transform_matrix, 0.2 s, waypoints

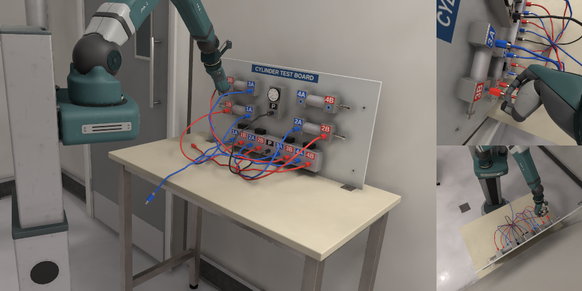R 606 423 1108, 34 80 -49, 20 -57 -79, 0, tips 18 36 107, 19 50 108, 7 45 62. Base. Camera -115 -1030 1396, 43 85 -31, 90 -43 5
matrix: 0.917 0.201 0.344 0.606 -0.174 -0.574 0.800 0.423 0.358 -0.794 -0.492 1.108; gripper: 0.000; thumb: 0.018 0.036 0.107; index: 0.019 0.050 0.108; middle: 0.007 0.045 0.062
base: 0.000 0.000 0.000

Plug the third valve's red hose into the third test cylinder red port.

matrix: 0.917 0.200 0.344 0.610 -0.175 -0.574 0.800 0.426 0.358 -0.794 -0.491 1.107; thumb: 0.022 0.061 0.089; index: 0.025 0.027 0.088
